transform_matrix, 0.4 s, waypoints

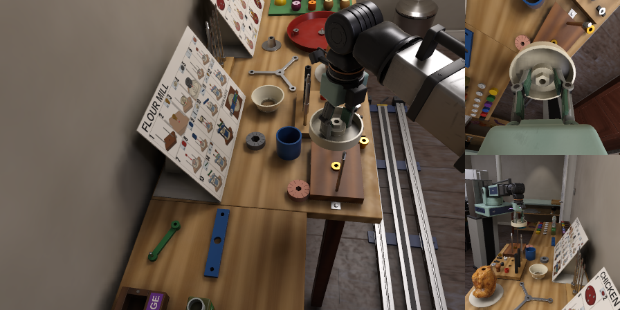R 597 -181 225, 1 0 -100, -38 -92 0, 41. Camera 377 333 779, 48 -44 -76, -76 -64 -11
matrix: 0.923 -0.385 0.007 0.597 -0.385 -0.923 0.002 -0.181 0.006 -0.005 -1.000 0.225; gripper: 0.041

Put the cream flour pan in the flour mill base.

matrix: 0.909 -0.417 0.002 0.596 -0.417 -0.909 -0.005 -0.223 0.004 0.004 -1.000 0.140; gripper: 0.031
